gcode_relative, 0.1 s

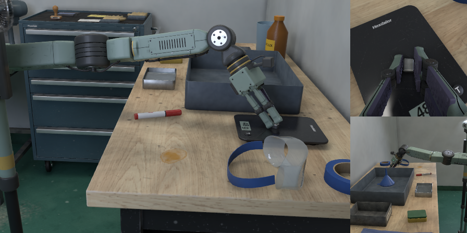R 119 -854 46, -34 -57 -75, -87 49 2, 17. Camera -896 -634 439, 93 3 -37, 4 -100 3

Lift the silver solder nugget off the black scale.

G91 G1 X0.4 Y3.1 Z11.0 A0.0 B0.0 C0.0 S0.0
